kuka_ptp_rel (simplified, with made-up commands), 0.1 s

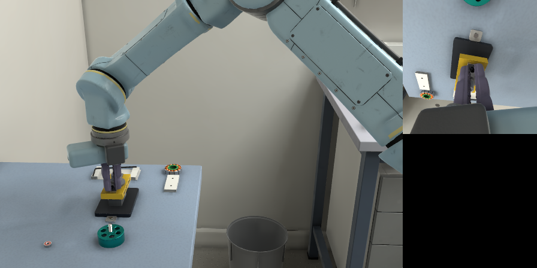R joints 44 49 25 86 -40 58 -142, 574 -286 63, 1 0 -100, 91 42 1, 7. Torso joints 533. Base. Camera 360 487 502, 6 -92 -40, -100 -6 -1

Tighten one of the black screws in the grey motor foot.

PTP_REL {A1 -1.45, A2 -0.43, A3 -2.25, A4 -0.03, A5 2.22, A6 -0.58, A7 8.70}
GRIP(0.0)
